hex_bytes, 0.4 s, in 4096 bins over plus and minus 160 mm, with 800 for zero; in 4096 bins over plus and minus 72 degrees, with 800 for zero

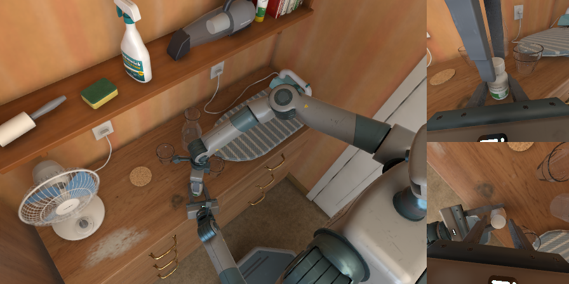R 31 1181 567, 1 100 0, 12 0 99, 62. L 26 1245 581, -20 37 91, 98 0 22, 51. Camera 2121, 7 83 55, 100 -8 0

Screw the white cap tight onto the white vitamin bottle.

803804800804804802F2A800800800800800800ADB
